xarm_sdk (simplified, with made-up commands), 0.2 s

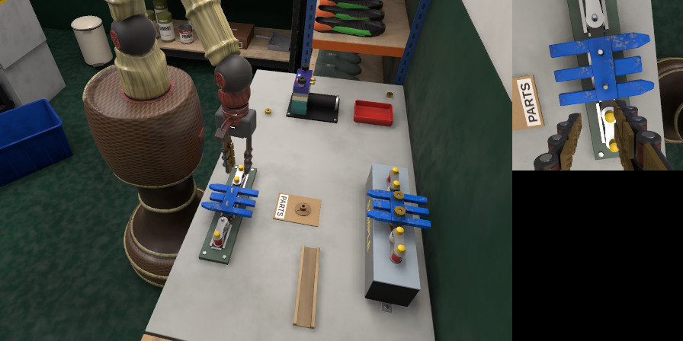R 406 -300 942, 0 -2 -100, -98 18 -1, 36. Base. Camera 562 -969 1623, -11 69 -72, 99 16 0
arm.set_servo_cartesian([405.6, -300.4, 942.0, -179.6, -0.8, -100.2])
arm.set_gripper_position(232)
base.move(0.0, 0.0, 0.0)

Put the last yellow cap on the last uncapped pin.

arm.set_servo_cartesian([416.3, -246.9, 951.5, -179.7, -0.2, -101.9])
base.move(0.0, 0.2, 0.0)
